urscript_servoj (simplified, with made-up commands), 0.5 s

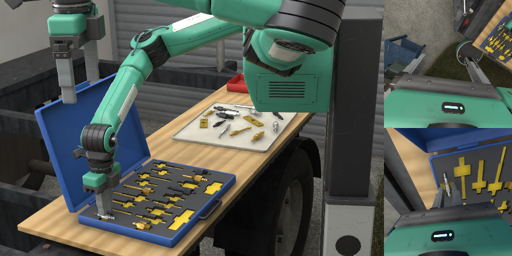R joints 72 -1 -111 74 -103 66 -81, 529 105 51, 0 0 -100, -33 -95 0, 20. L joints 24 111 -7 107 114 -101 14, 389 560 550, 0 0 -100, 0 -100 0, 110. Torso joints 863. Base. Camera 64 1437 827, 15 -92 -37, -99 -15 -4
right: servoj([1.2617, -0.0146, -1.9301, 1.2841, -1.7946, 1.1561, -1.4056])
right: rq_move(209)
left: servoj([0.4274, 1.9433, -0.1278, 1.8700, 1.9963, -1.7631, 0.2364])
left: rq_move(0)
set_torso([0.863])
set_base([0.000, 0.000, 0.0000])

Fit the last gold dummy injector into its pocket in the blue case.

right: servoj([1.3257, 0.1863, -1.9522, 1.6265, -1.8627, 1.1741, -1.0503])
right: rq_move(179)
left: servoj([0.4269, 1.9439, -0.1264, 1.8689, 1.9970, -1.7641, 0.2358])
set_base([0.000, 0.000, 0.0001])
